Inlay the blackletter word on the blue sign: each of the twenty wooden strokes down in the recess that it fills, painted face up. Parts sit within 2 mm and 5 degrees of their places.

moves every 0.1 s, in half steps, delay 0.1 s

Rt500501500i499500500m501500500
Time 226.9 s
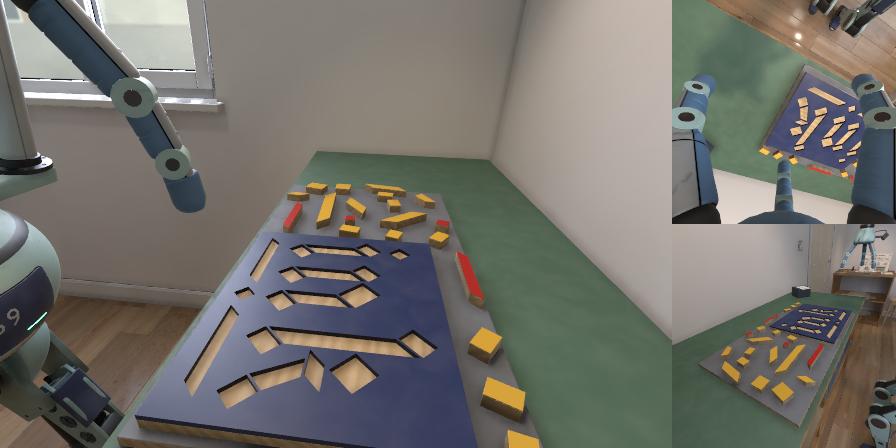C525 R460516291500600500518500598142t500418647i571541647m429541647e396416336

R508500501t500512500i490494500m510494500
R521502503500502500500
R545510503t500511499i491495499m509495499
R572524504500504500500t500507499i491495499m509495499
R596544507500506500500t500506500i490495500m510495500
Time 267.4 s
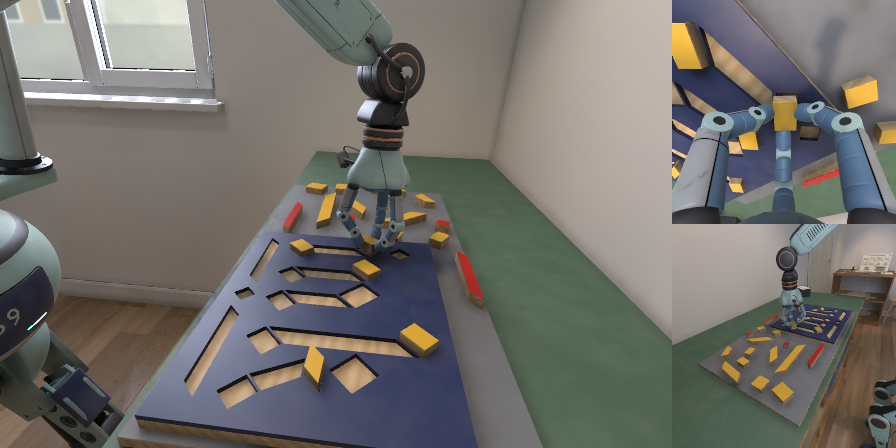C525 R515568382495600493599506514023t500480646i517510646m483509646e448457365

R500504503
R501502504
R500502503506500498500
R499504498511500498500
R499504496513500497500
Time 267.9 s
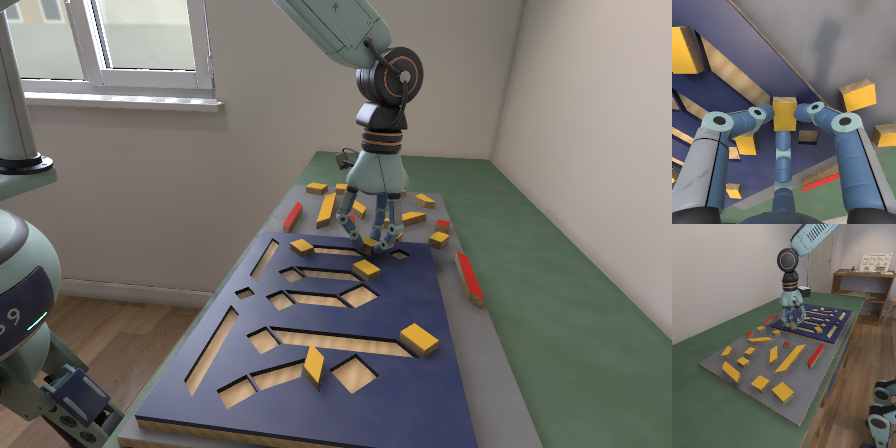C525 R515568382496600497599504514024t500480646i517510646m483509646e448456364

R499506493512500495500i497495498m501500500
hold
R499500498503500500500
hold
R500500500
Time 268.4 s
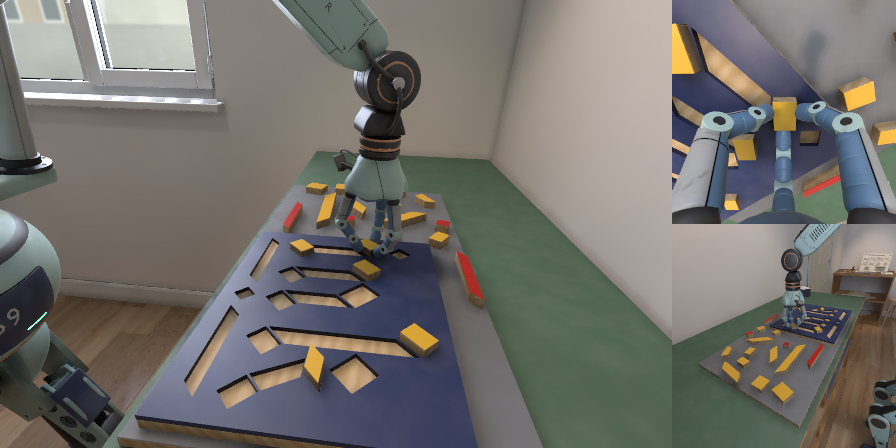C525 R514569381498600503599502514025t500480646i518511647m482509646e448455362

Rt500503499i497496498
Rt500501500i499499500m501500500
Rt500499500i501501500m499501500
Rt500497500i503501500m497502500
Rt500496500i504502500m496502500
hold
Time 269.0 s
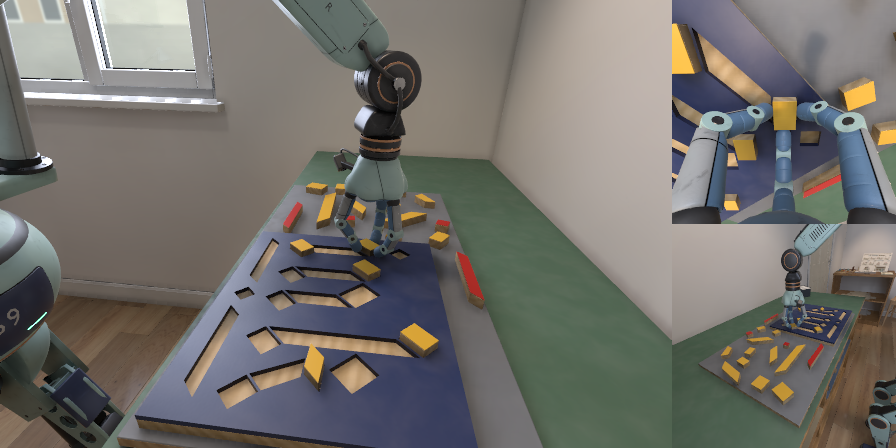C525 R514569381498600503599502514029t500478647i520512647m481510646e448455362

Rt500497500i502501500
Rm498501501
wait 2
R500498500m499502500
R500492500
R500482503
R497478515500496500500
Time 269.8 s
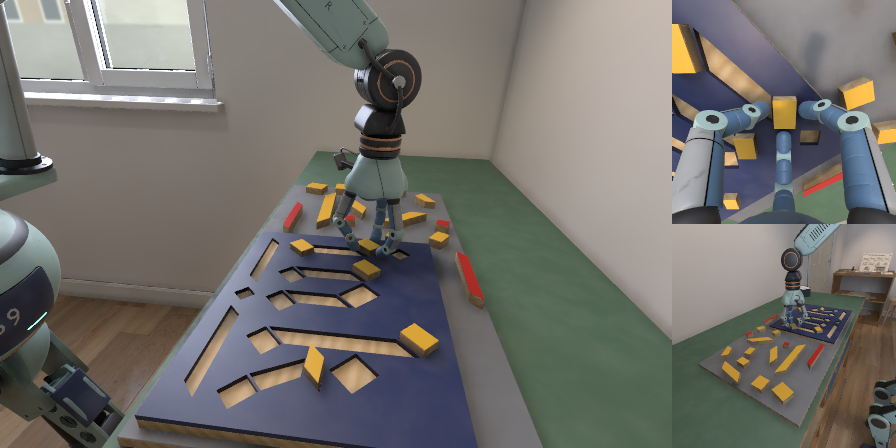C525 R514568381498600503599502514036t500474647i522514647m478513647e448455362

R493480532499490498500
R487488556499482498500
R484496574499478498500
R482500587499474498500
R480502591499470498500
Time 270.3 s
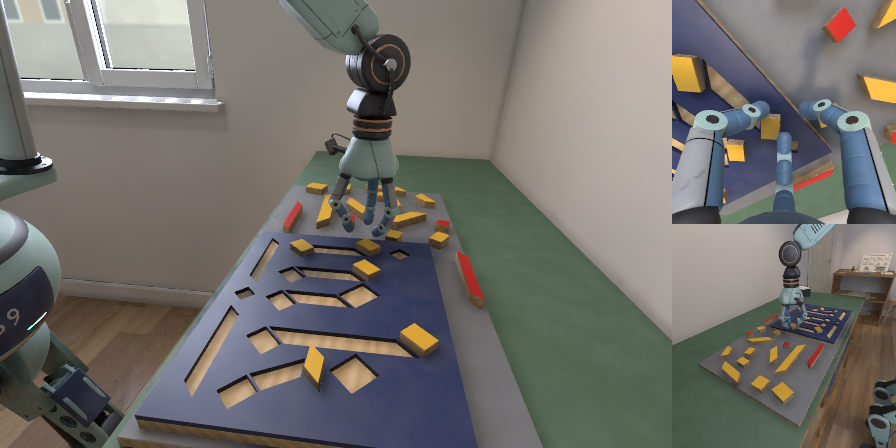C525 R512564393499600502597501526036t500474647i522514647m478513646e445453368

R482508584499474498500
R485514571499478498500
R489514552499484498500
R494514529500490500500
R498508513
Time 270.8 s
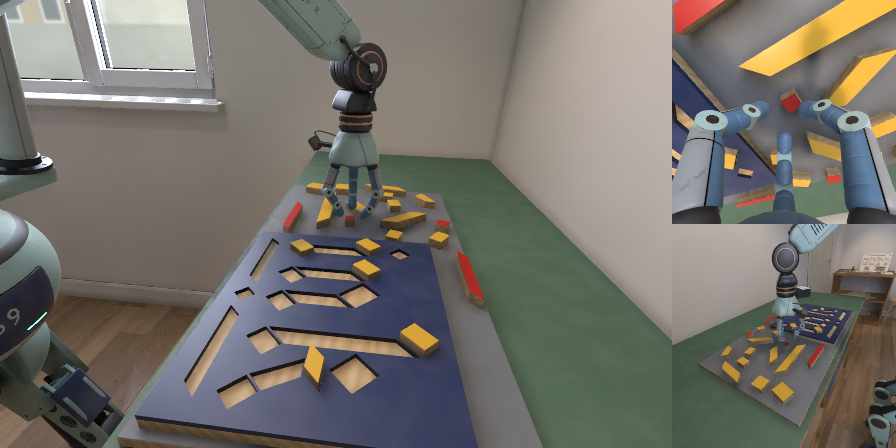C525 R507567414500600500588501548036t500474647i522514647m478513646e444457380

hold
R500500500
hold
R500502500t500501500i499499500m500499500
R500508500t500504499i495496498m504497499
R497514500502498499500t500503500i497498500m503498500
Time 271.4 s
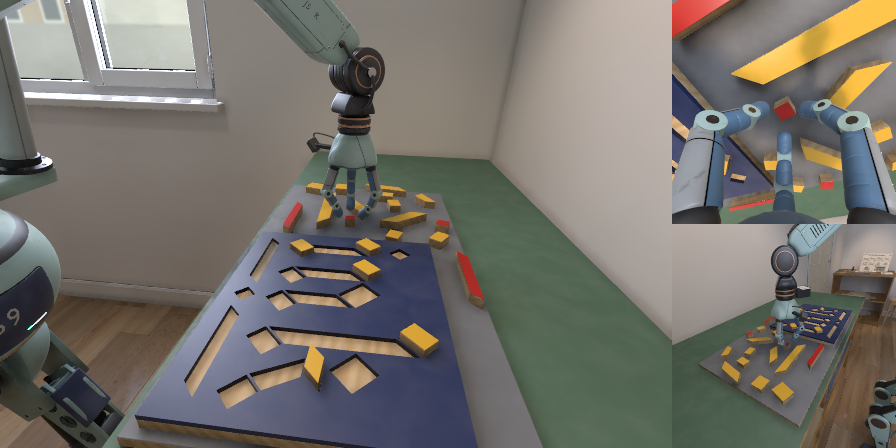C525 R507568415500600500587500549036t500475647i522513647m478513646e444457380

R497518500t500503499i496497498m504498499
R500516500t500499500i501500500m499500500
R503512500t500500501i501500500m500500501
R500508500t500500501i501501501
R500504500
